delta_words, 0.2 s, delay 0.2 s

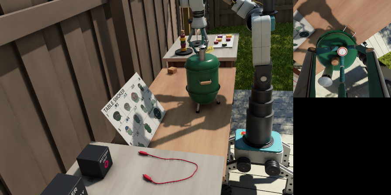R 247 515 1451, 1 100 0, 100 -1 3, 29, tips 0 -21 198, 19 11 198, -18 10 198. Base. Camera 1578, -7 47 88, 99 14 0

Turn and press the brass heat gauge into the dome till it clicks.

R up 3 away 1 tipaway 0 open 6t500496500i502501501m497502500 B500500500
